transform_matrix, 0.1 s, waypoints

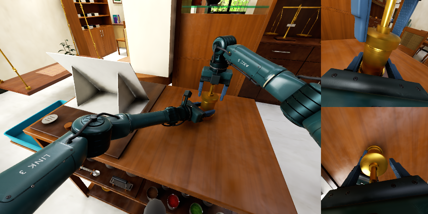R 613 -245 120, 0 0 -100, -40 -92 0, 83. L 614 -242 50, 45 -88 -17, -89 -45 0, 62. Base. Camera 116 -3 441, 79 -3 -61, -3 -100 0
right matrix: 0.917 -0.399 0.000 0.613 -0.399 -0.917 -0.001 -0.245 0.000 0.001 -1.000 0.120; gripper: 0.083
left matrix: 0.077 -0.891 0.447 0.614 -0.157 -0.454 -0.877 -0.242 0.985 -0.003 -0.175 0.050; gripper: 0.062
base: 0.000 0.000 0.000

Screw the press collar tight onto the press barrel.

right matrix: 0.990 -0.142 0.000 0.614 -0.142 -0.990 -0.001 -0.245 0.000 0.001 -1.000 0.120
left matrix: 0.086 -0.889 0.449 0.613 -0.161 -0.457 -0.875 -0.242 0.983 0.003 -0.182 0.050; gripper: 0.052
